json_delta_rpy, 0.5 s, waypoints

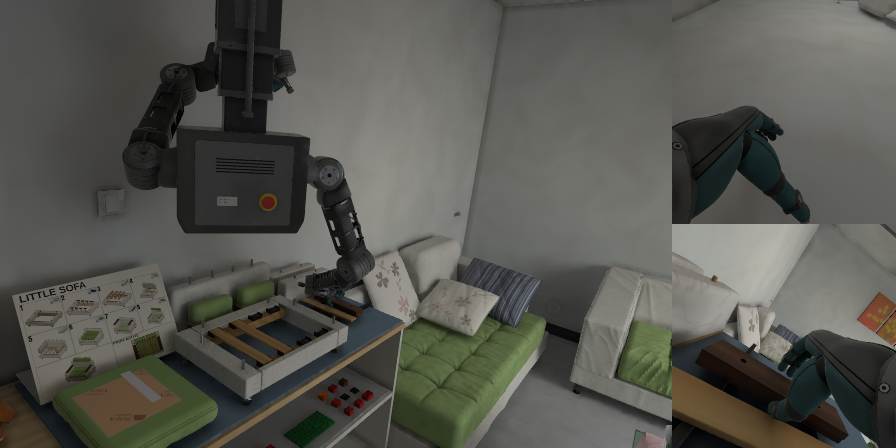R 457 -471 62, 29 -36 -89, 49 -74 46, 46, tips 15 17 124, 24 78 125, 6 78 126, -10 40 66. L 529 -138 911, 67 51 -54, -71 65 -27, 96, tips 15 12 123, 21 -106 124, 4 -106 125, -13 -107 122. Base. Camera -1219 129 864, 92 -31 -25, -30 -95 9

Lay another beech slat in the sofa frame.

{"right": {"position": {"x": -7.6, "y": 9.4, "z": -2.5}, "grip": 0.49, "thumb": {"thumb_x": 0.1, "thumb_y": -1.0, "thumb_z": -0.1}, "index": {"index_x": 0.0, "index_y": -0.1, "index_z": 0.0}, "middle": {"middle_x": 0.0, "middle_y": -0.2, "middle_z": 0.0}}, "left": {"position": {"x": 0.0, "y": -0.2, "z": 0.3}}}
